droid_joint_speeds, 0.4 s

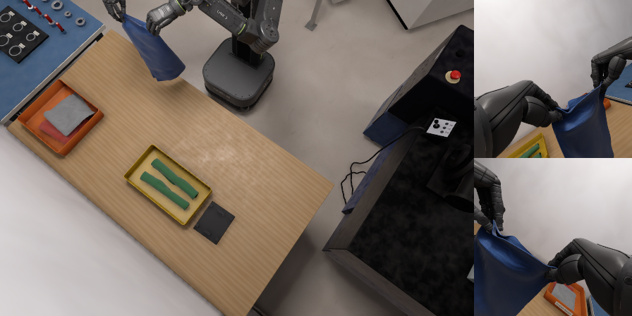R joints 141 43 -121 100 85 -37 65, 599 -120 1203, 36 35 -87, 91 9 41, 0, tips 13 34 105, 18 42 105, 3 41 106, -11 38 103, -23 40 92. L joints 96 29 -57 97 60 -70 55, 585 8 1228, 34 -44 -83, -86 22 -46, 0, tips 14 -34 105, 19 -45 106, 3 -39 106, -10 -38 102, -24 -40 92. Torso joints 652. Base. Camera 1031 669 2095, -24 -16 -96, -55 83 0

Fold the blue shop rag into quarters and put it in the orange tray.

[0.13, 0.05, 0.01, -0.02, 0.05, -0.11, -0.30, 1.00, 0.000, 0.000, 0.000, 0.000, 0.000, 0.000, 0.000, 0.000, 0.000, 0.000, 0.000, 0.000, 0.000, 0.000, 0.000, 0.18, -0.03, -0.18, 0.03, 0.00, 0.03, 0.21, 1.00, 0.000, 0.000, 0.000, 0.000, 0.000, 0.000, 0.000, 0.000, 0.000, 0.000, 0.000, 0.000, 0.000, 0.000, 0.000, 0.001, 0.000, 0.000, 0.000]
